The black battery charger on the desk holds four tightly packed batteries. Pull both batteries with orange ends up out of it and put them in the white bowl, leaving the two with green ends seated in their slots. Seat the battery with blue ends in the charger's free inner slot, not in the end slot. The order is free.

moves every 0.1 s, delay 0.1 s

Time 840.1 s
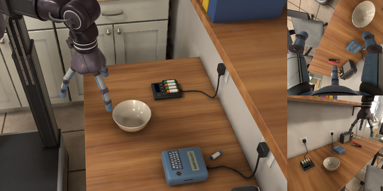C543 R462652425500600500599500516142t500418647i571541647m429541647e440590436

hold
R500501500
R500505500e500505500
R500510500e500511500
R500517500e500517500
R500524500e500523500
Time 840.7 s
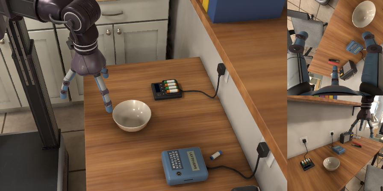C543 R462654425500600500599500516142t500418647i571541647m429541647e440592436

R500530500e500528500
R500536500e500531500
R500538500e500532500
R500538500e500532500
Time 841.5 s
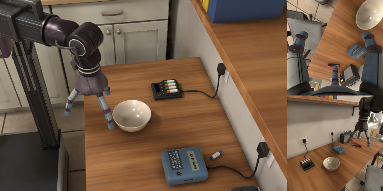C543 R462673425500600500599500516142t500418647i571541647m429541647e440612436

R500538500e500532500
R500538500e500532500
R500539500e500532500
R500538500e500532500
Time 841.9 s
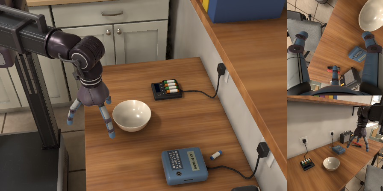C543 R462683425500600500599500516142t500418647i571541647m429541647e440622436

R500538500e500532500
R500538500e500532500
R499538500e500532500
R499538500e500532500
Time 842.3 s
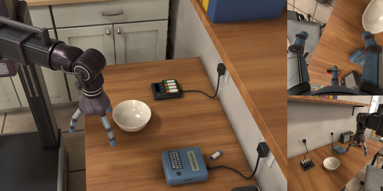C543 R462692425500600500599500516142t500418647i571541647m429541647e440629436

R500538500e500532500
R500538500e500532500
R500537500e500532500
R500534500e500532500
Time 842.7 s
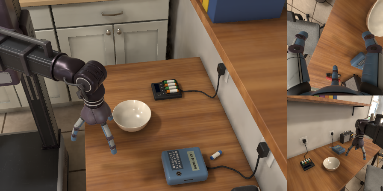C543 R462703425500600500599500516142t500418647i571541647m429541647e440642436

R500528500e500529500
R500521500e500521500
R500512500
hold
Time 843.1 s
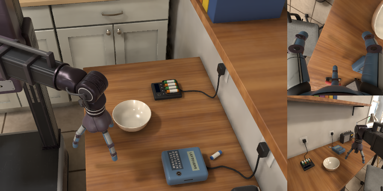C543 R462711425500600500599500516142t500418647i571541647m429541647e440649436

hold
hold
R506500508500501499500t500501500i499499500m501499500
R513500517500503499500t500507500i494497500m506497500
R522500531499505496500t500512500i490494500m510494500
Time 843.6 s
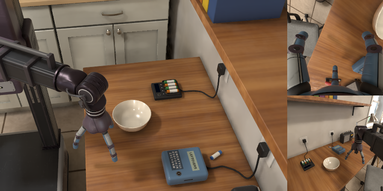C543 R463711426500600500599500515142t500419647i570540647m430540647e440649437

R529499541498507493500t500511500i490495500m510495500
R534498551497508488500t500509499i491495499m509495499
R538496557497509483500t500506500i491495500m509495500
R539494560497510480500t500505500i491494500m509494500
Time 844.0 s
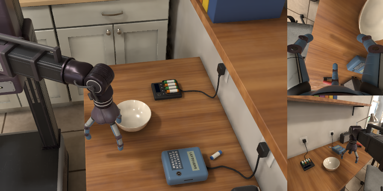C543 R472711439508600497599492508117t500433647i557533647m443533647e443649450

R540492562497510479500t500505500i490494500m510494500
R540490562496510481500t500507500i490494500m510494500
R540490561494510484500t500508500i490494500m510494500
R539492559492509490500t500508500i490494500m510494500
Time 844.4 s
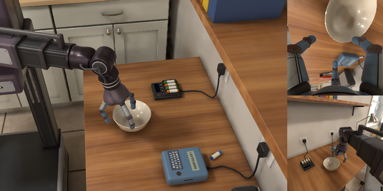C543 R483709455525596493597474500098t500439647i547527647m452527647e443649464

R538494556491509495500t500508500i490494500m510494500
R538497554491509500500t500508500i490494500m510494500
R537498552491510503500t500509500i495498500m505498500
R537499550491510505500t500510500i495497500m505497500
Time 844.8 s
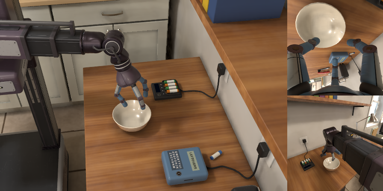C543 R496707475531593480594467492071t500450647i535520647m465520647e454649489

R536499548492510507500t500512500
R535499546492509508500t500503500i494496499m506496499
R534499545493509508500t500511497i484491494m516491494
R534499544494509508500t500503500i500501500m500501500
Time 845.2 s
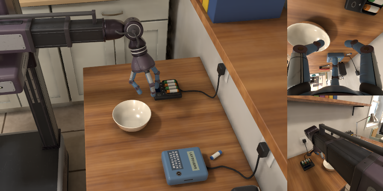C543 R506706489522592469595472485056t500460647i530517646m470517646e470649507

R534499544496509507500t500503500i504503501m496503501
R535500545497508507500
R535500545498508506500i504502501m496502501
R534499544498508504500
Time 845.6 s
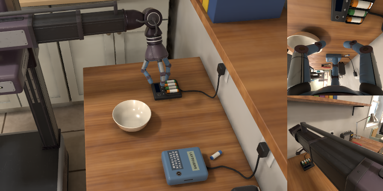C543 R516706503512592462595479477055t500464646i530518646m470518646e487649522

R527500535499506502500
R517500522
hold
hold
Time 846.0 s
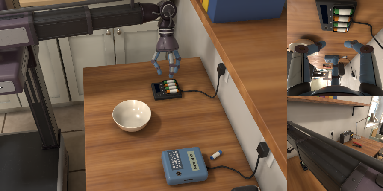C543 R524706513507592461594481472056t500464646i531518647m469518647e495649530

hold
hold
R502501502502501500500
R505502504503501500500
R508504506505502500500
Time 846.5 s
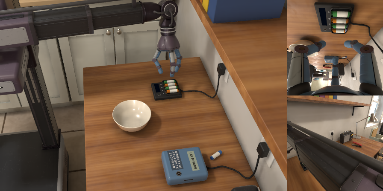C543 R525706514507592462594481471056t500464646i531518647m469518647e497649531

R510505508506502500500
R509505508507503501500
R508504507506502501500
hold
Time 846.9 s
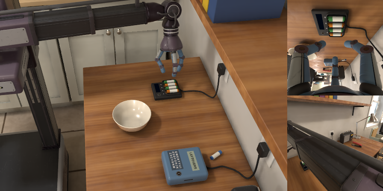C543 R528708517505595468593484467056t500464646i531518647m469518647e500650530

hold
hold
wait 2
R500502500
R500508500e499508500
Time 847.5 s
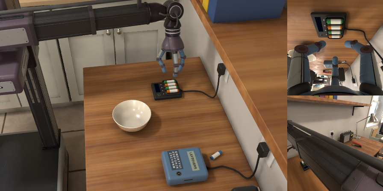C543 R528708517505595469593485467056t500464646i531518647m469518647e501650530

R500518500e499517499
R500527500e499525499
R500535500e500530497
R500538500e500532497
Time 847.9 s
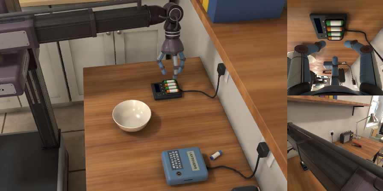C543 R528713517505595470593485467056t500464646i531518647m469518647e501656530

R500538500e500532497
R500534500e499532500
R500526500e499527502
hold
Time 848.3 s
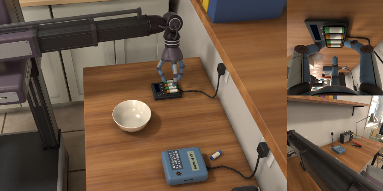C543 R528722517504595471593485467056t500464646i531518647m469518647e501663529

hold
hold
hold
Rt500502500i498499500m502499500
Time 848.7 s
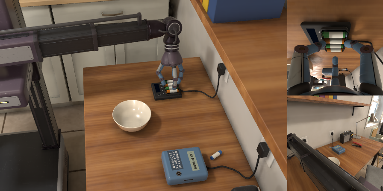C543 R528726517505595469593485467056t500464646i531518647m469518647e501668530

Rt500504500i496497500m504497500
Rt500504500i496497500m504497500
Rt500504500i496497500m504497500
Rt500505500i500500499m504498500
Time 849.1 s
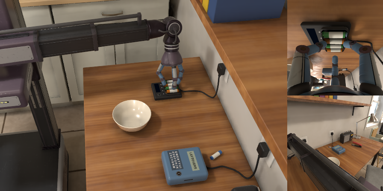C543 R528726517505595469593485467048t500467646i528517647m473515647e501668530

Ri501500500
Rt500501500i498498499
Rt500502499i493495498m505497498
Rt500505498i490493497m507496497
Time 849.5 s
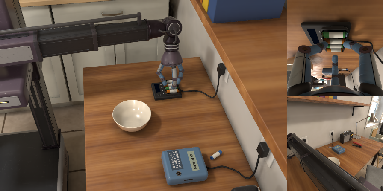C543 R528726517504595469593485467043t500470646i527517646m476514646e501668530

hold
hold
R500498500
R500492500e499492500
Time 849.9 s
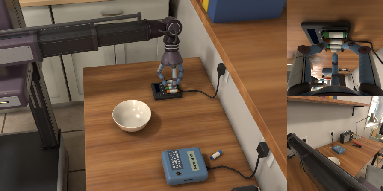C543 R528726517504595469593485467037t500470646i524517646m482510644e501668530

R500483500e499483500
R499473500e499476501
R499466500e499471502
R500464500e499469502
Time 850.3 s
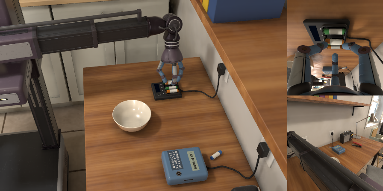C543 R528721517505595469593485467037t500470646i523517646m482510644e501664530

R500466500e499468500
R500473500e500472498
Re499482498
hold
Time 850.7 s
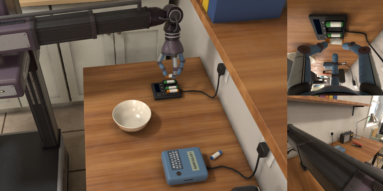C543 R528711517505595469593485467037t500470646i523517646m482510644e501653530

R500498500
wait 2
R496499495500497500500
R492499491500493501500
R486499484499488502500
